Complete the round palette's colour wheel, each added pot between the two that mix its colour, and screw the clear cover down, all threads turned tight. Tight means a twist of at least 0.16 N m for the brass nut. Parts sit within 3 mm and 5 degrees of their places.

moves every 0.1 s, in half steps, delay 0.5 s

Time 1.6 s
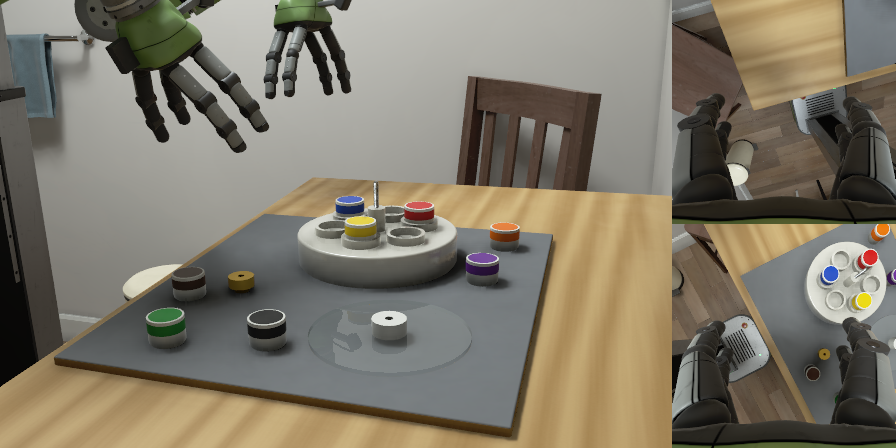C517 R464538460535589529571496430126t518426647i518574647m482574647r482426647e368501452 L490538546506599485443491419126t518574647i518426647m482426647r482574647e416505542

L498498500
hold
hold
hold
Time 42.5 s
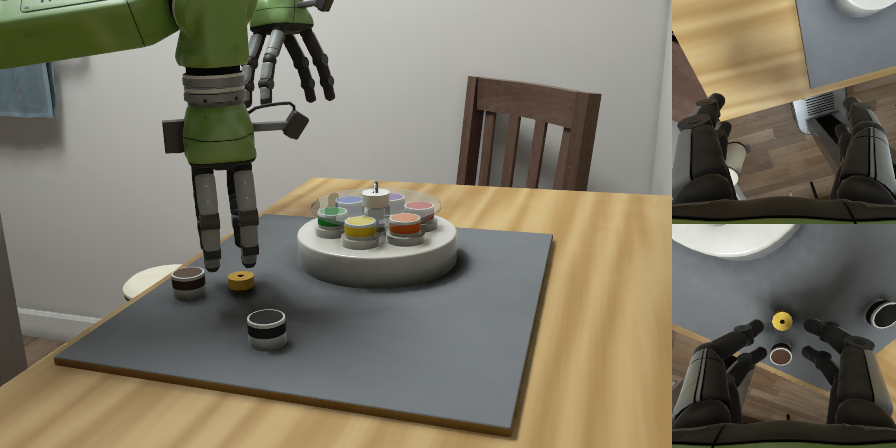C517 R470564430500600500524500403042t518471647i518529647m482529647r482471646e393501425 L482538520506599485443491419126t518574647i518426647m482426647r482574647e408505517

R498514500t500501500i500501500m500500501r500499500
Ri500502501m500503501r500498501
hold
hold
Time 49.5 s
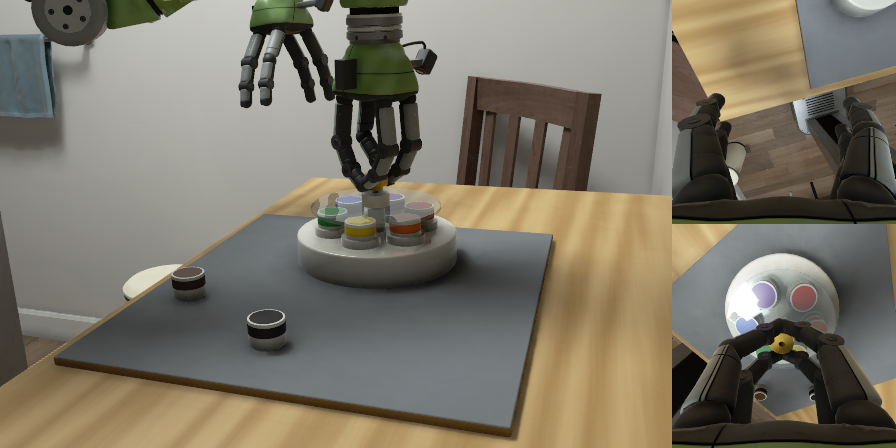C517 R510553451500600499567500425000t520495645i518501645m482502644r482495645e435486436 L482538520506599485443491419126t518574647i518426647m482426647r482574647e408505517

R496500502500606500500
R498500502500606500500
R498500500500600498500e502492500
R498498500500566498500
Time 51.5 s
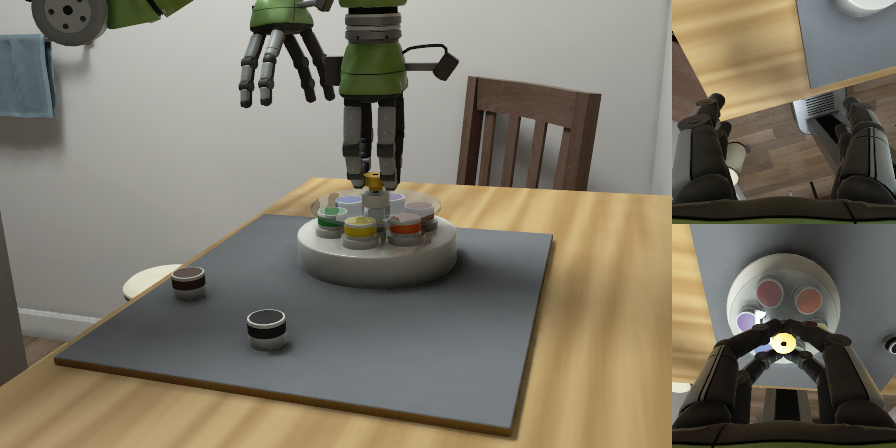C517 R510552452500600499498499400009t519487647i518512646m482512646r482488646e434484436 L482538520506599485443491419126t518574647i518426647m482426647r482574647e408505517

R498498498500386500500
R498498500500384500500
R496500500500384500500
R498498498500386500500
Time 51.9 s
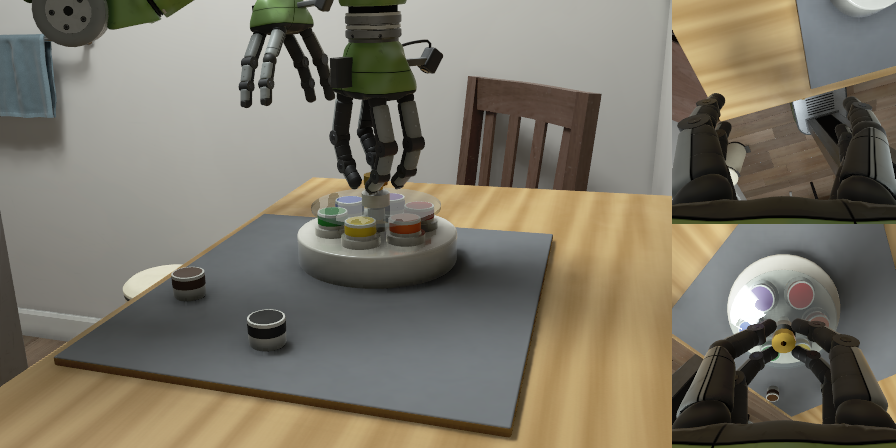C517 R510552451500600500572500430014t518485647i518516647m482515647r482485647e434487436 L482538520506599485443491419126t518574647i518426647m482426647r482574647e408505517

R498500498500386500500
R498498498500386500500
R496498498500386500500
R498498498500386500500
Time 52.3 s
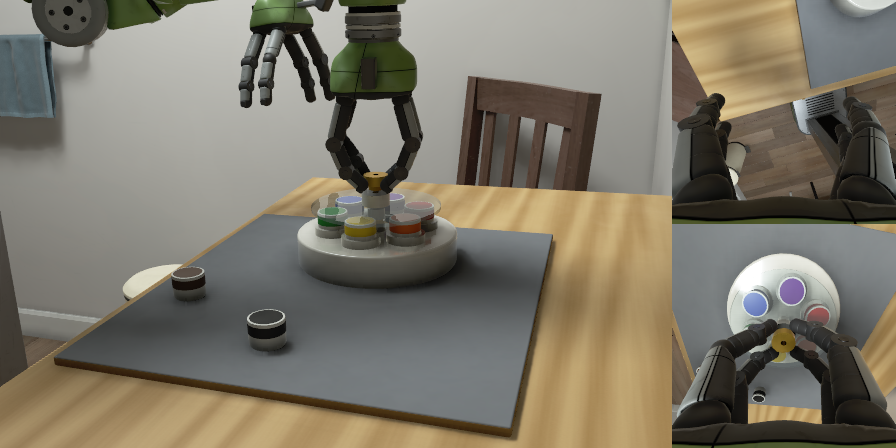C517 R510552451500600500600500494013t518486647i518514647m482514647r482486647e434488436 L482538520506599485443491419126t518574647i518426647m482426647r482574647e408505517

R498498498500386500500
R498498498500386500500
R498498498500386500500
R498500498500386500500
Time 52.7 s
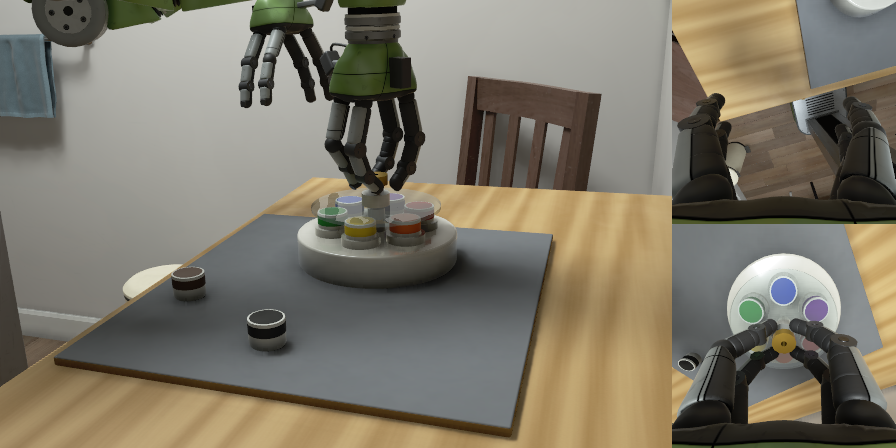C517 R510552451500600500573500569012t518486647i518514647m482514647r482486647e434490436 L482538520506599485443491419126t518574647i518426647m482426647r482574647e408505517

R498498500500386500500
R498498500500386500500
R496498500500386500500
R496500498500384500500
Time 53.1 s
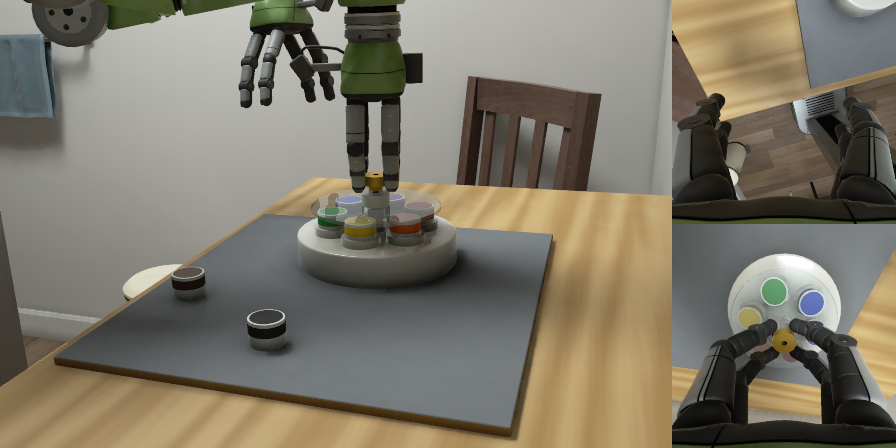C517 R510552451500600500500500600012t518486647i518514647m482514647r482486647e434492436 L482538520506599485443491419126t518574647i518426647m482426647r482574647e408505517

R496500498500384500500
R498498498500386500500
R498498498500386500500
R498498498500386500500
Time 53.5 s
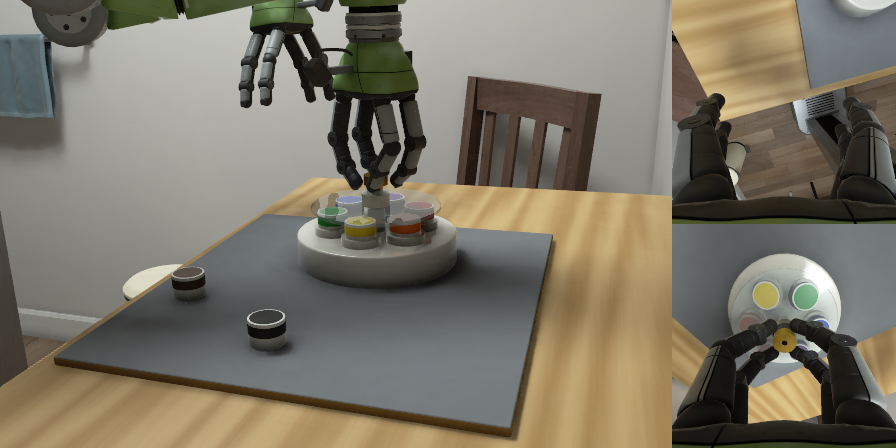C517 R510552451500600500421500561012t518486647i518514647m482514647r482486647e434494436 L482538520506599485443491419126t518574647i518426647m482426647r482574647e408505517

R498498500500394500500
R498498500500430500500
hold
hold
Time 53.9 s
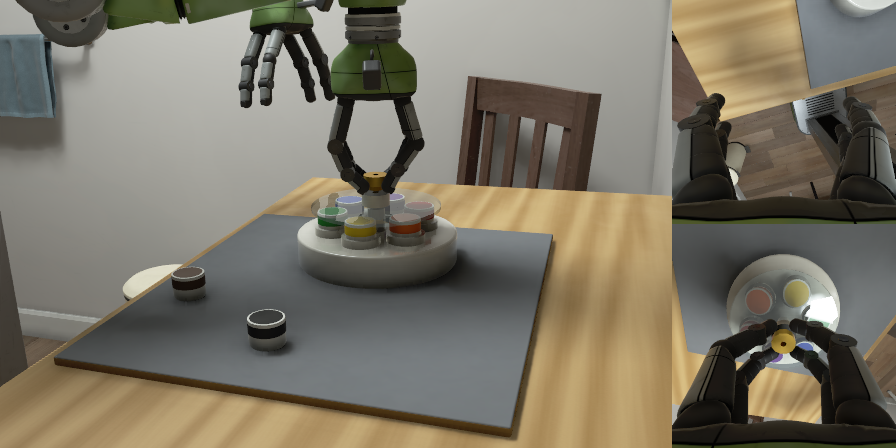C517 R510552451500600500400500494012t518486647i518514647m482514647r482486647e434495436 L482538520506599485443491419126t518574647i518426647m482426647r482574647e408505517

hold
hold
R498498498500502498500t500504500i500497500m500496500r500503500
R498498498500504498500t500506500i500494500m500494500r500505500
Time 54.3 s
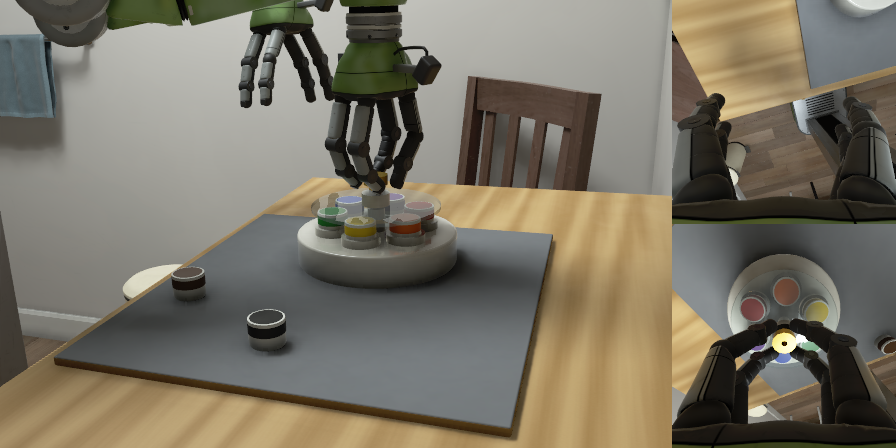C517 R510552452499600499427499432012t518486647i518514647m482514647r482486647e435496436 L482538520506599485443491419126t518574647i518426647m482426647r482574647e408505517

R496498498500506500500t500506500m500494500r500505500
R496498498502506500500t500506500i500494500r500506500
R498498498502510500500t500504499m500497499r500502499
R498500498500518500500t500507497i500490496m500489496r500510496
R498500498500544500500t500511494i500483492m500482492r500517492
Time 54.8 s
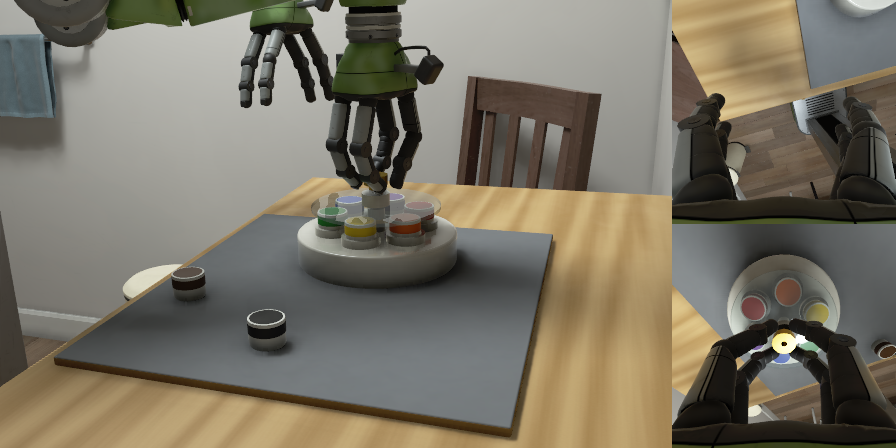C517 R510552451500600499428500431009t518488647i518513647m482513647r482487647e435496436 L482538520506599485443491419126t518574647i518426647m482426647r482574647e408505517

R498498500500570500500
R498498498500594500500i500486493
R498498498500606500500t499511495i500484492m500484492r500515493
R498496498500612500500t499512495i500482491m500482491r500517492
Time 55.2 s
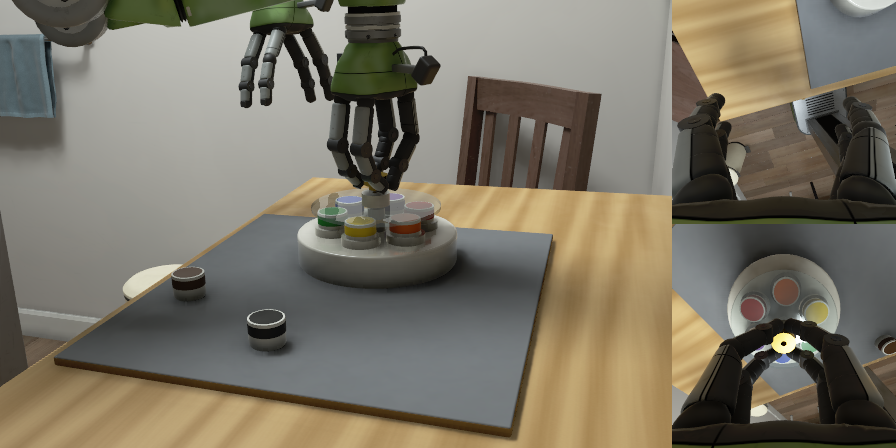C517 R510552451500600500422500437000t519493647i518507647m482508647r482491647e434496436 L482538520506599485443491419126t518574647i518426647m482426647r482574647e408505517

R498496498500614500500t499513493i500480489m500481489r500519490
R498498498500614498500
R498498498500614498500
R498496498500614500500m500481490
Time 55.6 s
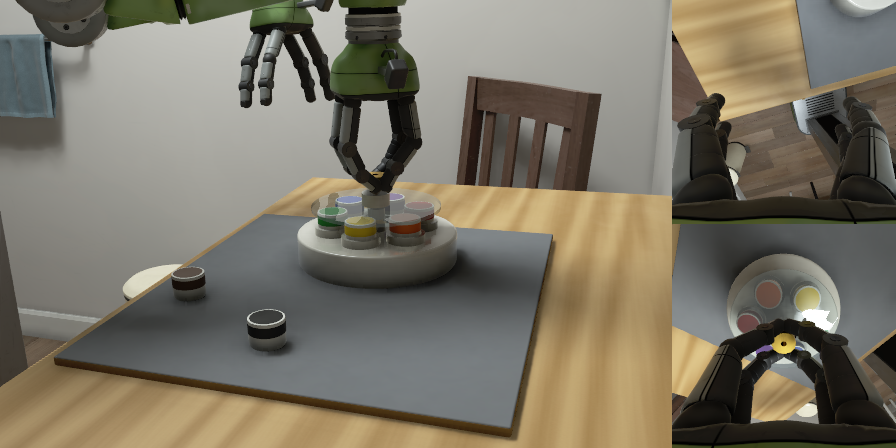C517 R510553451500600500401500483000t519495646i518506647m482505646r482494646e434495436 L482538520506599485443491419126t518574647i518426647m482426647r482574647e408505517

R498496498500614500500
R498498498500614500500
R498496498500614500500
R498496498500614500500
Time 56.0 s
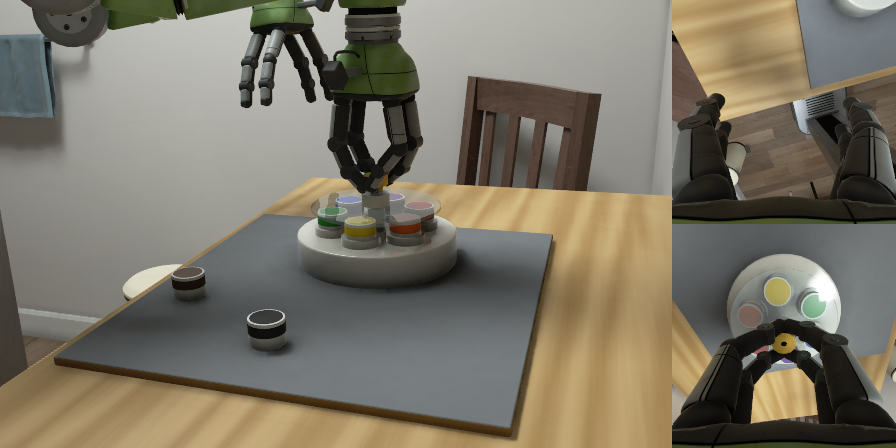C517 R510553452500600500419500559000t519495646i518506646m482505646r482494646e434493436 L482538520506599485443491419126t518574647i518426647m482426647r482574647e408505517

R498498498500614500500
R498498498500614500500
R498496498500614500500
R498496498500614500500
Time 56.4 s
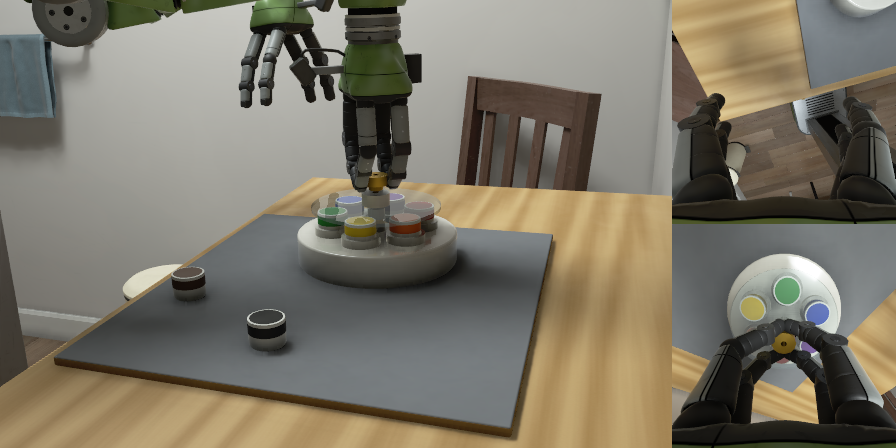C517 R510553452500600500488500599000t519495646i518506646m482505646r482494646e434491436 L482538520506599485443491419126t518574647i518426647m482426647r482574647e408505517

R496498498500614498500
R496498498500614498500
R496496498500612500500
R498496498500614500500
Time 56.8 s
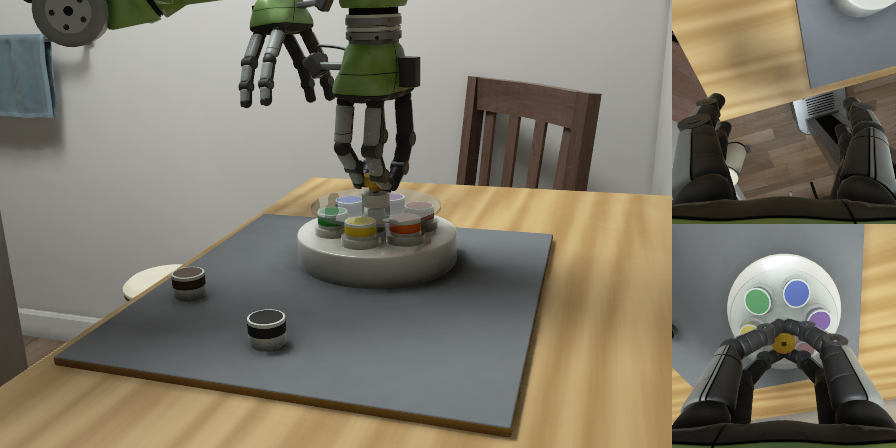C517 R510553452500600500563500577000t519495646i518506646m482505646r482494646e434488436 L482538520506599485443491419126t518574647i518426647m482426647r482574647e408505517

R498496498500614500500
R496496498500614498500
R496496498500614498500
R498498498500614500500
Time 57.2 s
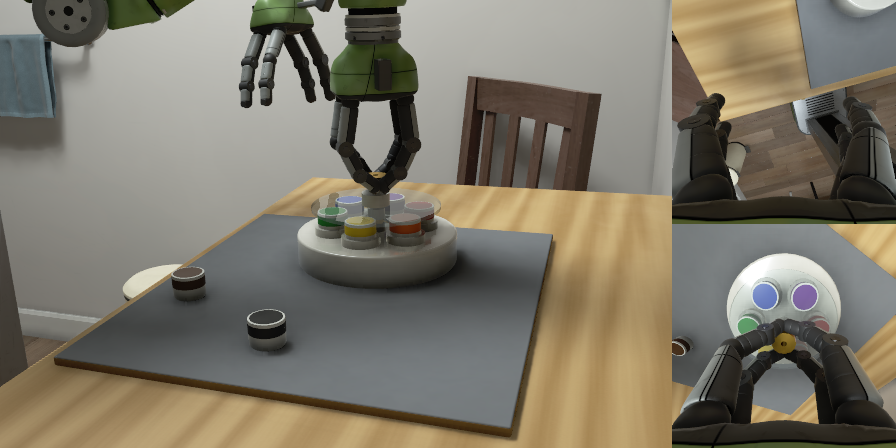C517 R510553451500600500600500508000t519495646i518506646m482505646r482494646e434485436 L482538520506599485443491419126t518574647i518426647m482426647r482574647e408505517

R498498498500612500500
R498496500500614498500
R498496500500614498500t499513494r500515492
R498496500500614500500
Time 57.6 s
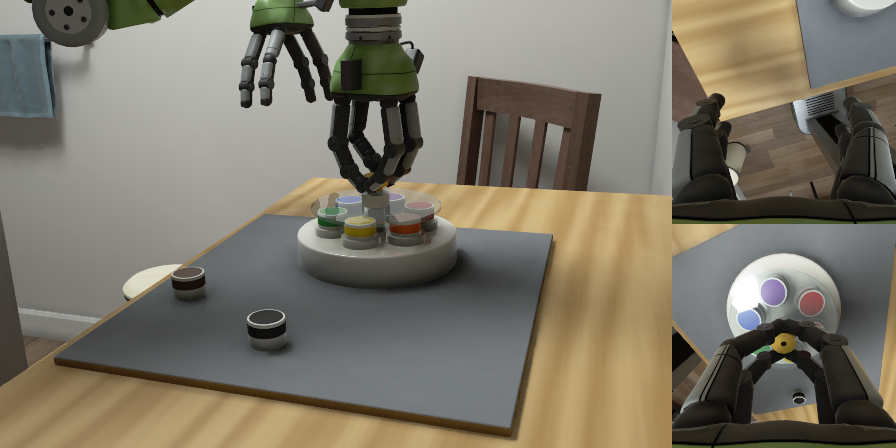C517 R510553451500600500574500433000t519495646i518506646m482505646r482494646e435481436 L482538520506599485443491419126t518574647i518426647m482426647r482574647e408505517

R498496500500606500500
R498496500500568500500
R498496498500528500500
hold
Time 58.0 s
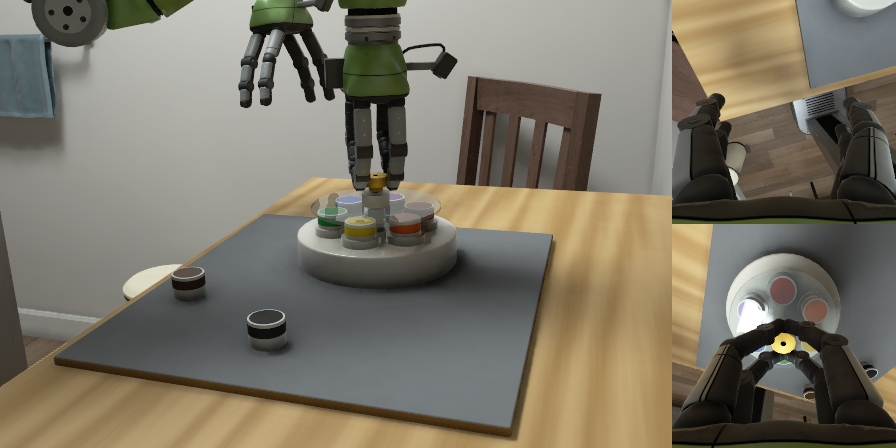C517 R510553451500600500503500400000t519495646i518506646m482503645r482497645e435477436 L482538520506599485443491419126t518574647i518426647m482426647r482574647e408505517

hold
R498496498500496500500t499511495i500484492m500487493r500512494e500506500
R498496498500488500500t499506496i500489494m500492495r500507496e498514498
R500496500500462500500t499498499i500500498m500503499r500497500
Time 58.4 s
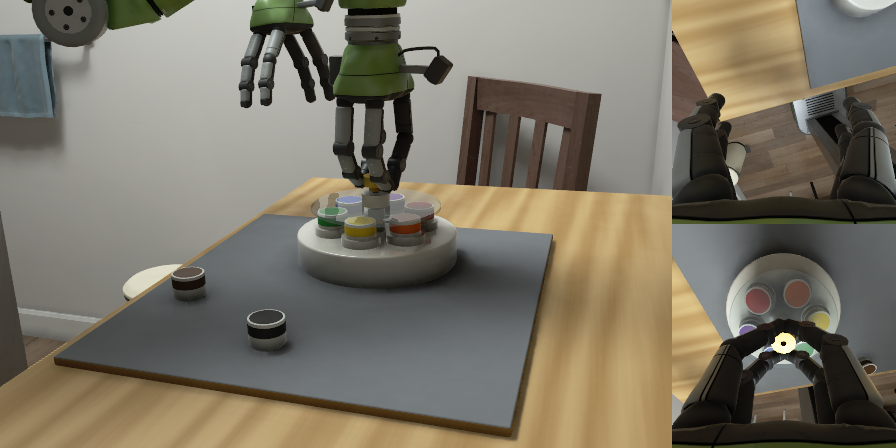C517 R510553451500600500446500416000t519495646i518506646m482503645r482497645e436473436 L482538520506599485443491419126t518574647i518426647m482426647r482574647e408505517

R500496500500432500500t499492501i500507500m500511502r500490502
R498496500502406500500t499491501i500507500m500512502r500489502
R498498498502392500500t499491501i500507501m500512502r500490502
R498500496500386500500t500496500m500508501
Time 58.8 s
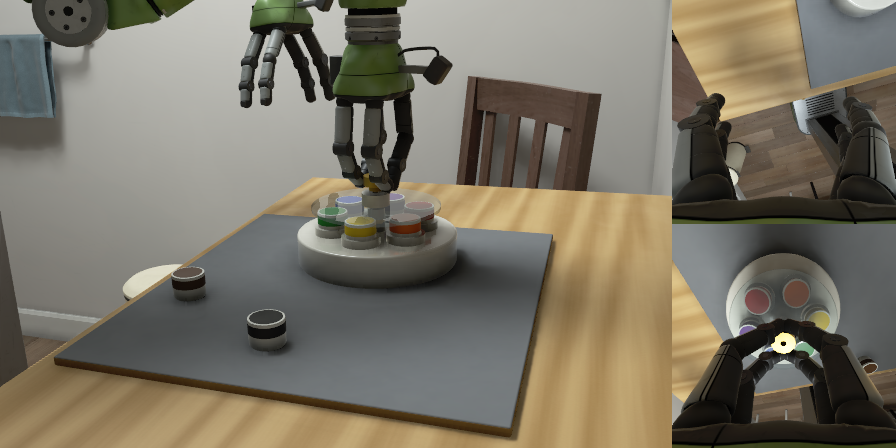C517 R510553451500600500446499416000t519495646i518506646m482503645r482497645e436474436 L482538520506599485443491419126t518574647i518426647m482426647r482574647e408505517

R498500498500386500500t501500500i500501500m500502500r500499500
R496500500500384500500t500501500m500498500r500501500
R496500498500384500500t500501500i500499500
R496500498500386500500
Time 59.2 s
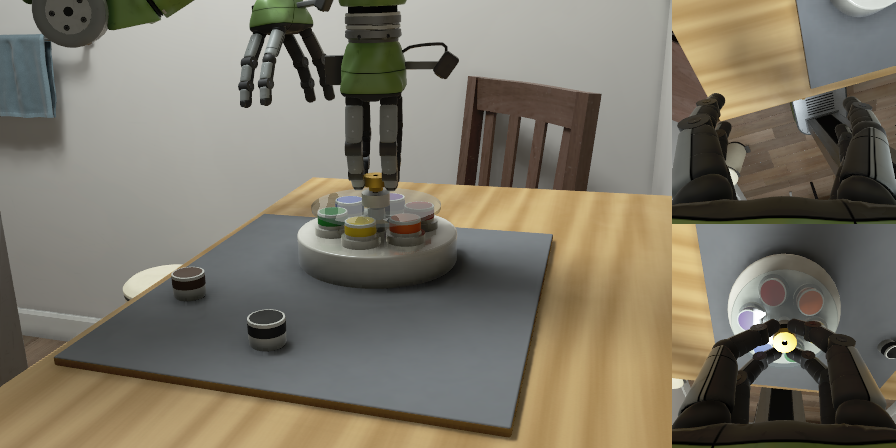C517 R510552452500600500505500400012t518486647i518513646m482514647r482486647e435477436 L482538520506599485443491419126t518574647i518426647m482426647r482574647e408506517

R496500498500386502500
R498498498500386500500
R498498498500386500500
R498498498500386500500
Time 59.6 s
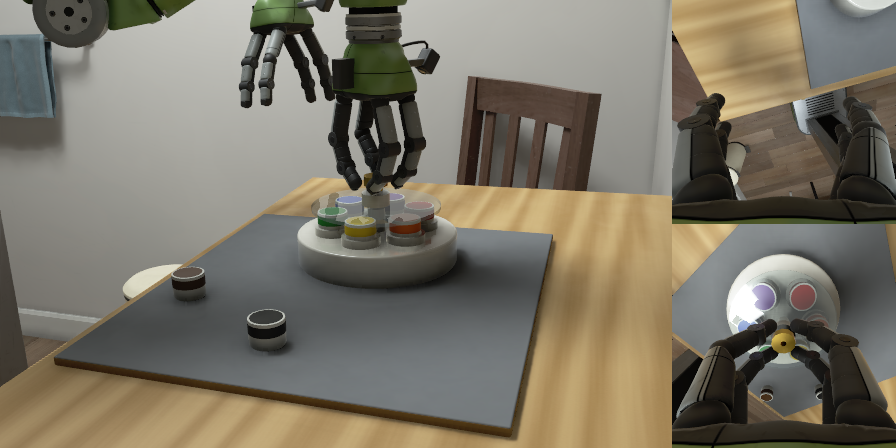C517 R510552451500600500569500428013t519485647i518515646m482515647r482485647e435479436 L482538520506599485443491419126t518574647i518426647m482426647r482574647e408506517

R498498500500384502500
R498498500500386500500
R498498498500386500500
R496500498500386500500
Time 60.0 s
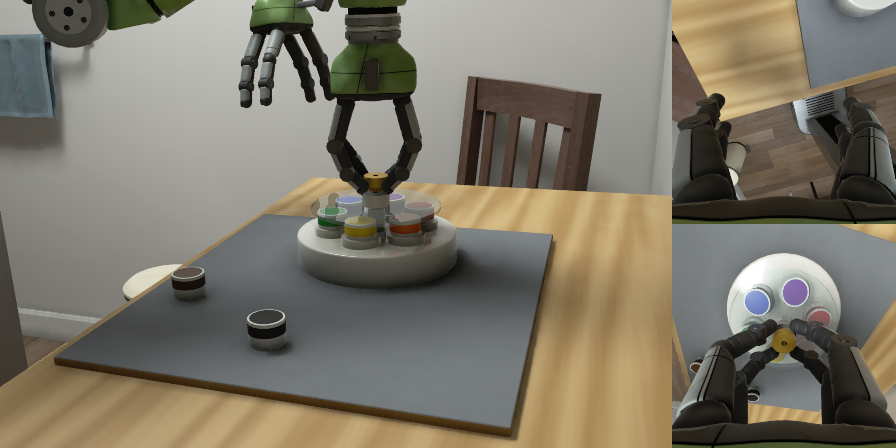C517 R510552451500600500600500501013t518486647i518514647m482514647r482486647e435482436 L482538520506599485443491419126t518574647i518426647m482426647r482574647e408506517

R498498498500386500500
R498498500500386500500
R498498498500384500500
R496500498500386502500
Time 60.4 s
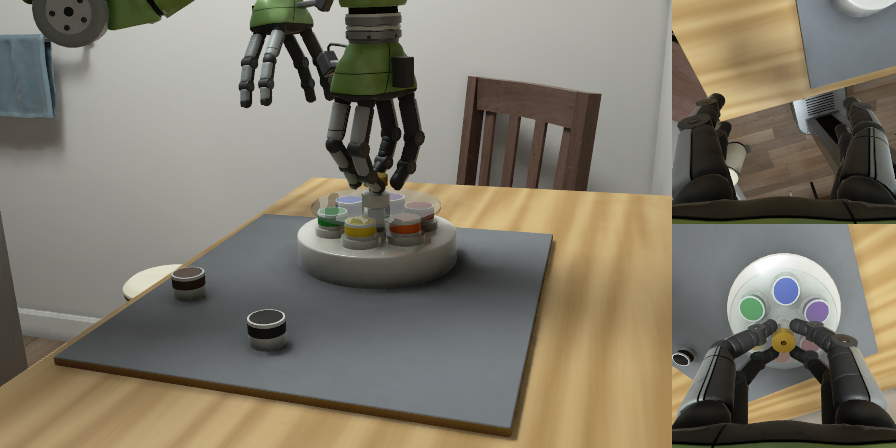C517 R510552452500600500568500573013t518486647i518514647m482514647r482486647e434485436 L482538520506599485443491419126t518574647i518426647m482426647r482574647e408506517

R498498498500386500500
R498498498500386500500
R496498498500386500500
R498498500500384500500
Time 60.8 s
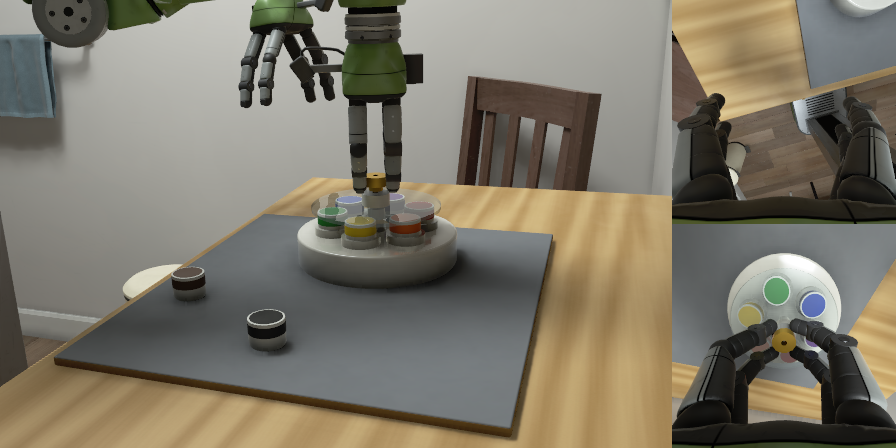C517 R510553451500600500483500599013t518486647i518514647m482514647r482486647e434488436 L482538520506599485443491419126t518574647i518426647m482426647r482574647e408506517

R498498500500384500500
R498498500500386500500
R496498498500386500500
R496500498500386500500
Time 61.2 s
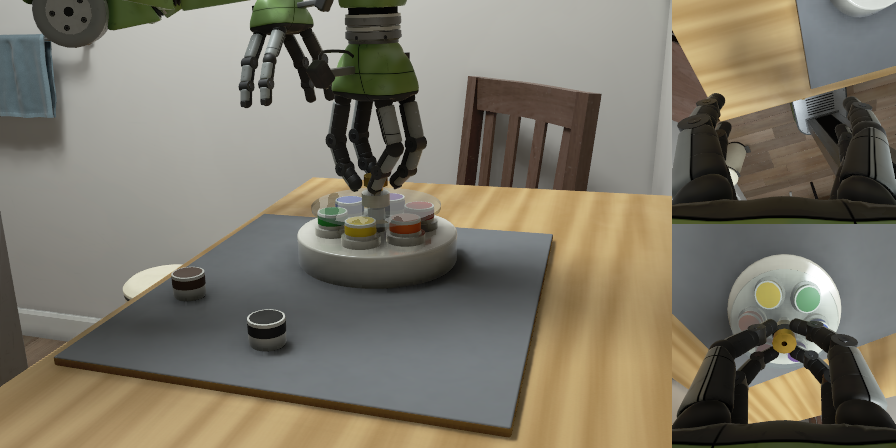C517 R510552451500600500417500555013t518486647i518514647m482514647r482486647e434490436 L482538520506599485443491419126t518574647i518426647m482426647r482574647e408506517

R498500498500394500500
R498498498500432500500
R498498498500472500500
hold
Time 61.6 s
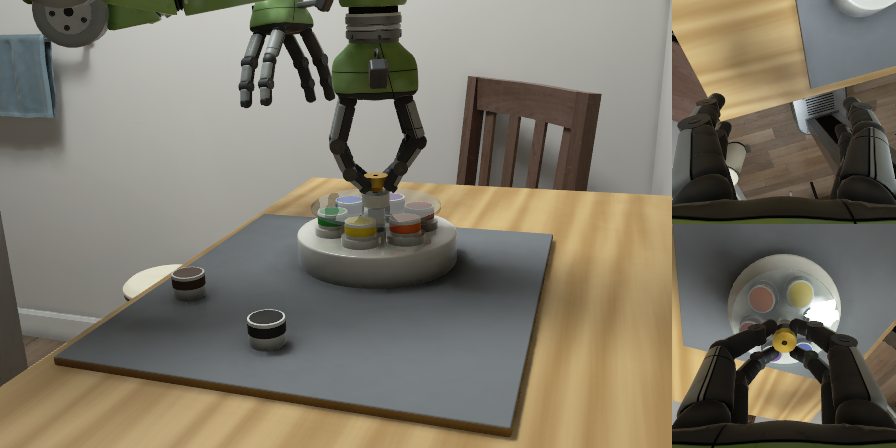C517 R510552452500600500401500487013t518486647i518514647m482514647r482486647e434492436 L482538520506599485443491419126t518574647i518426647m482426647r482574647e408506517

hold
R498498498502504500500t500503500i500497500m500497500r500503500
R498498498502506500500t500505500i500495500m500495500r500505500
R498498498500506500500t500505500i500495500m500495500r500505500
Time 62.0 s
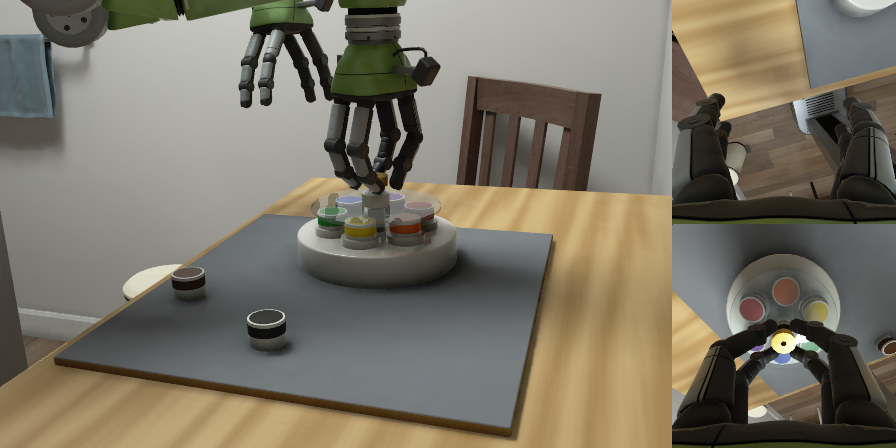C517 R510552451500600499426499433013t518486647i518514647m482514647r482486647e434493436 L482538520506599485443491419126t518574647i518426647m482426647r482574647e408506517

R496498500500506500500t500505500i500495500m500494500r500506500
R498498500500510500500t500505500i500495500m500499500r500501500
R498498498500518500500t500503500i500497500m500498499r500502499
R498498498500542500500t500506497i500490496m500490496r500510496
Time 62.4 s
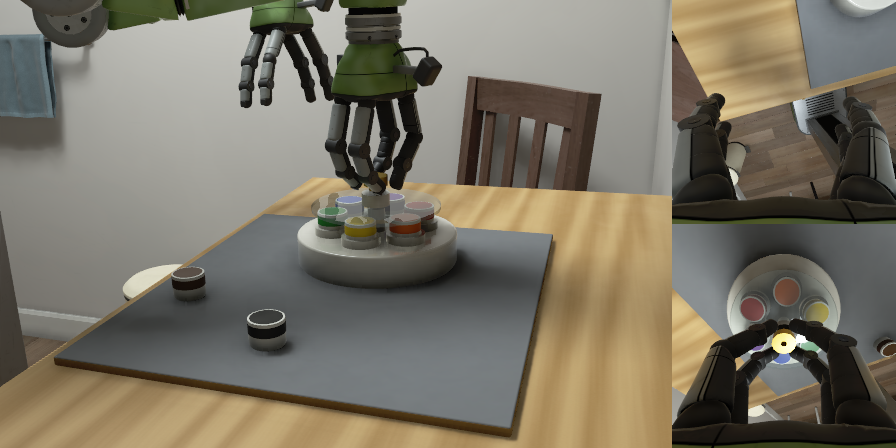C517 R510553451500600500425500434008t518488647i518512647m482512647r482488647e434493436 L482538520506599485443491419126t518574647i518426647m482426647r482574647e408506517

R496498498500570498500t500509495i500485493m500483493r500516493
R498498498500594498500t500509495i500485493m500484493r500516493
R498498498500606500500t500510496i500486493m500485493r500515493
R498498498500612500500t499511495i500484492m500484492r500517492
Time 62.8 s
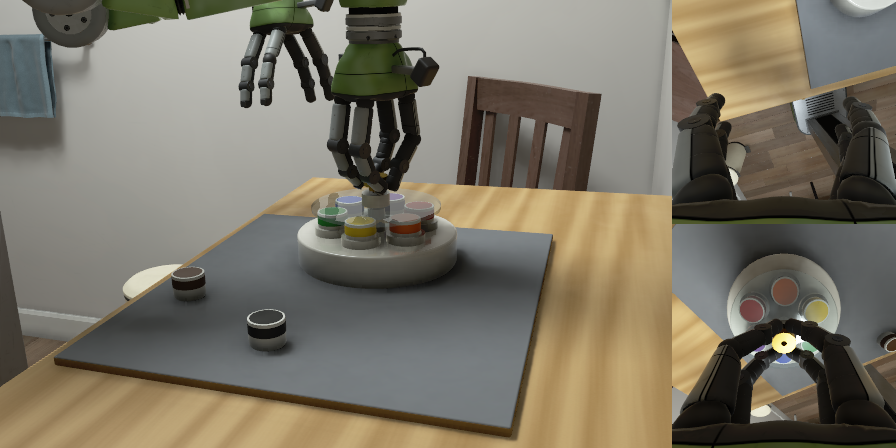C517 R510553451499600500422500438000t519492647i518509647m482510647r482490647e434493436 L482538520506599485443491419126t518574647i518426647m482426647r482574647e408506517

R498498498500614500500t499512494i500482490m500482490r500519490
R498498498500614500500t499513494i500481490m500481490r500520490
R498498498500614500500
R498498498500614500500
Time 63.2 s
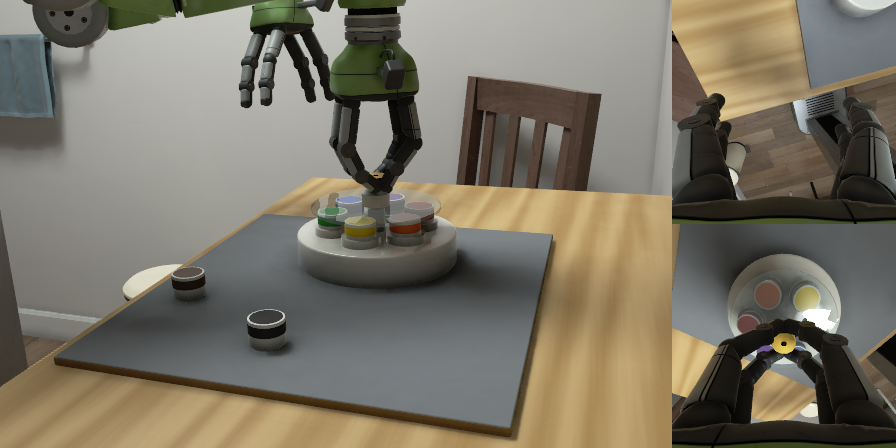C517 R510553451500600500401500486000t519494646i518506646m482506646r482493646e434492436 L482538520506599485443491419126t518574647i518426647m482426647r482574647e408506517

R498498498500614500500m500480490
R498498498500614500500i500480490
R498498498500614500500
R498498498500614500500
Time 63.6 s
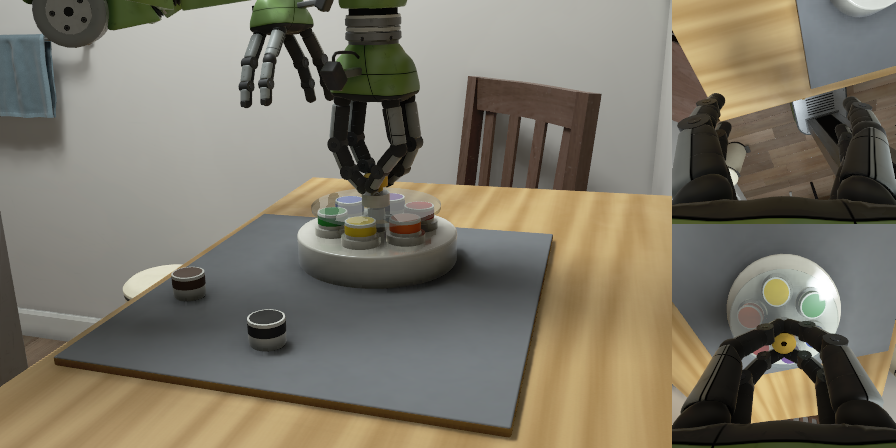C517 R510553451500600500421500562000t519495646i518506646m482506646r482494646e434490436 L482538520506599485443491419126t518574647i518426647m482426647r482574647e408506517

R498498498500614500500e500492500
R498498498500614500500
R498498498500614500500
R498498498500614498500
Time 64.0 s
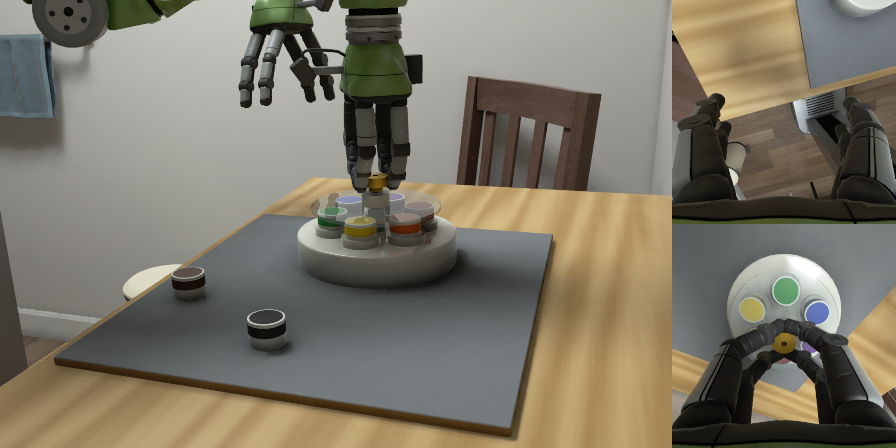C517 R510553451500600500491500600000t519495646i518506646m482506646r482494646e434486436 L482538520506599485443491419126t518574647i518426647m482426647r482574647e408506517

R496498498498614498500
R496498498500614500500r500520490e502490500
R498498498500614500500e502498500
R498498498500614500500
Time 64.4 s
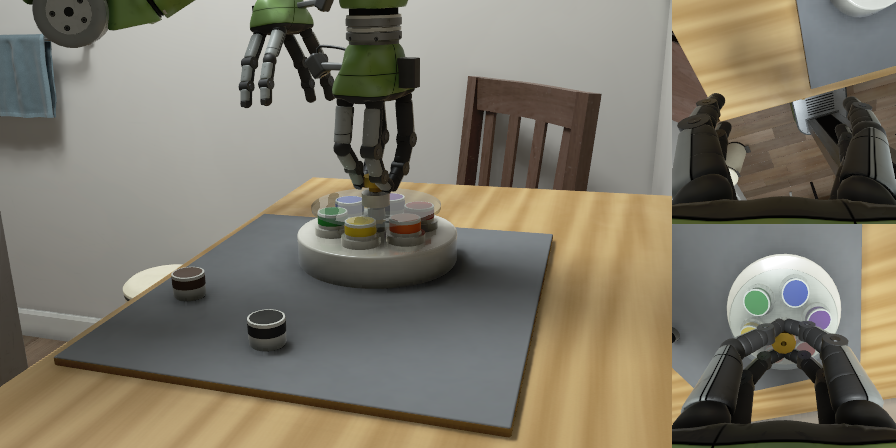C517 R510553452500600500566500575000t519495646i518506647m482505646r482494646e435484436 L482538520506599485443491419126t518574647i518426647m482426647r482574647e408506517

R496498498500614500500e500498500
R496498498500614498500e500502500
R498498498500614498500
R498498498500614500500
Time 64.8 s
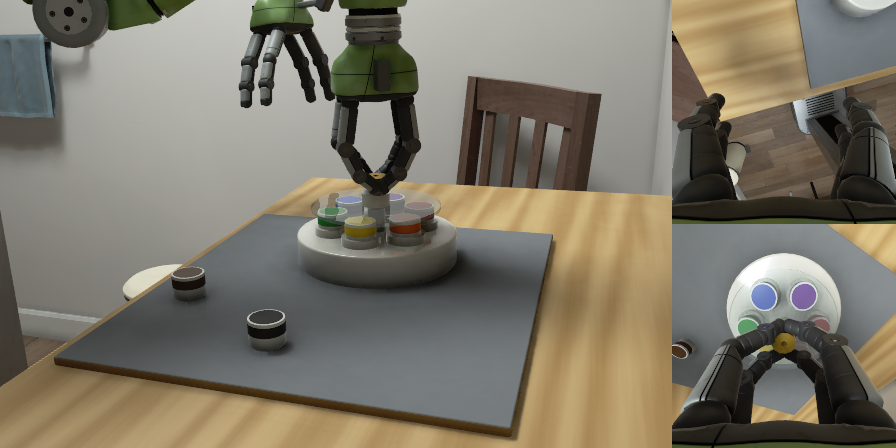C517 R510553451500600500600500504000t519495646i518506647m482505646r482494646e435481436 L482538520506599485443491419126t518574647i518426647m482426647r482574647e408506517

R498498498500614500500
R498498498500614500500t499513493
R498498500500614498500
R498498500500614498500
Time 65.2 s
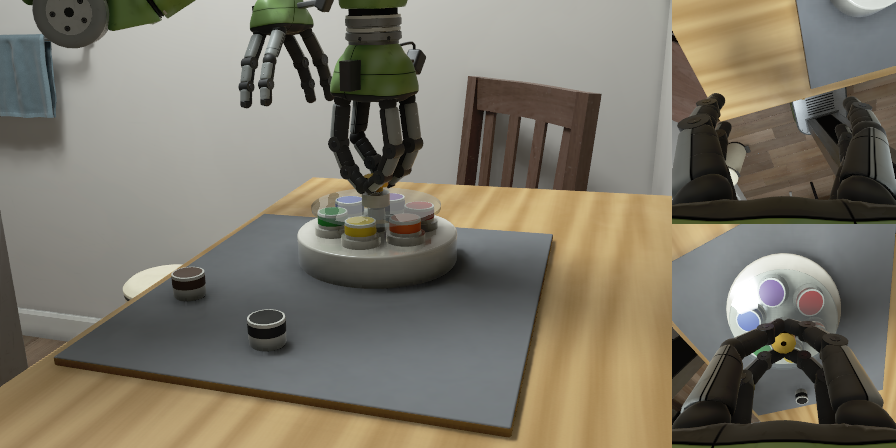C517 R510553451500600500572500431000t519495646i518506647m482505646r482494646e435481436 L482538520506599485443491419126t518574647i518426647m482426647r482574647e408506517

R498498498500606500500
R498498498500570500500
Ri500480489
hold
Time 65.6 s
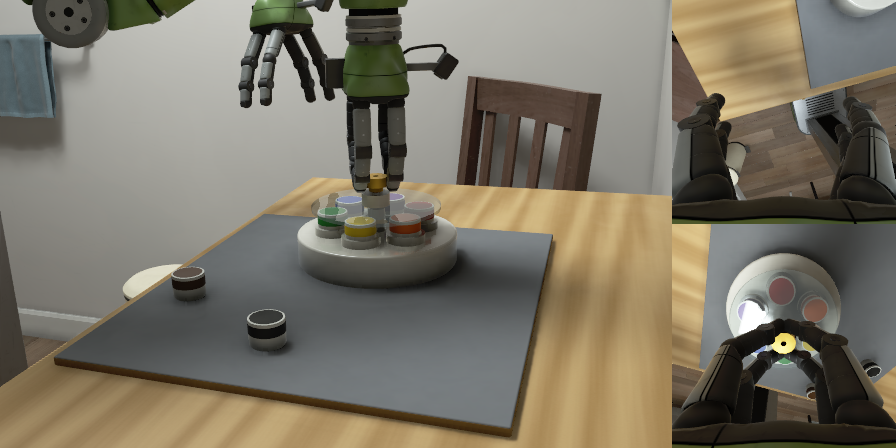C517 R510553451500600500489500401000t519495646i518506647m482505646r482494646e435476436 L482538520506599485443491419126t518574647i518426647m482426647r482574647e408506517

Rt499508496i500485493m500486493r500514493
hold
hold
R498498498500498500500t499507496i500487494m500488494r500513494e500508500
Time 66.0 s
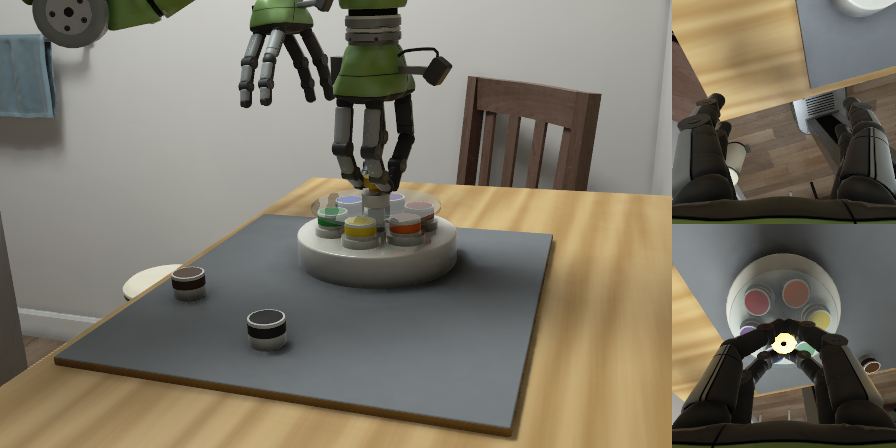C517 R510553451500600500442500418000t519495646i518506647m482505646r482494646e436474436 L482538520506599485443491419126t518574647i518426647m482426647r482574647e408506517

R498498498500488500500t499501498i500495497m500496497r500505497e498516498
R498498500500462500500t499494500i500504499m500505500r500496499
R498498498500500500500t500492501i500507500m500509501r500493500
Rt500492501i500508500m500509501r500493500
Rt500494501m500508501r500493501
Rt500498500i500502500m500503500r500497500
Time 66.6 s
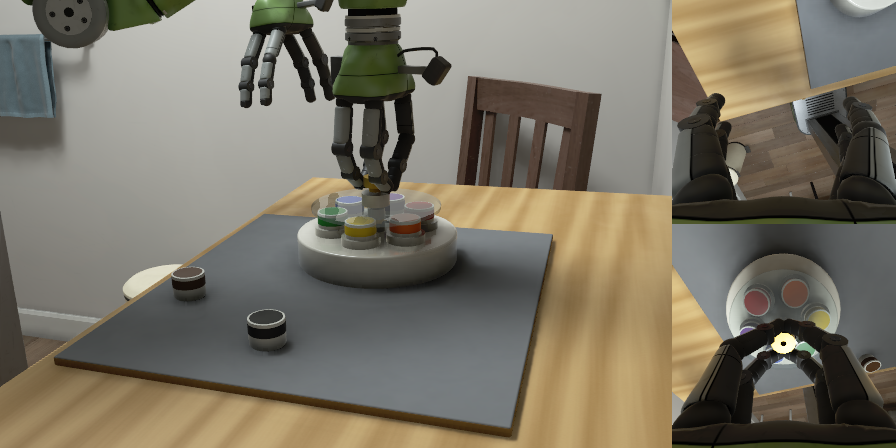C517 R510553451500600500445499417000t519494646i518507647m482505646r482493647e435476436 L482538520506599485443491419126t518574647i518426647m482426647r482574647e408506517

Rt500501500m500500499r500500501
Rm500499500r500501500
R496500500500480500500i500499500m500499500 L500500498
R496498500502446500500 L504502500
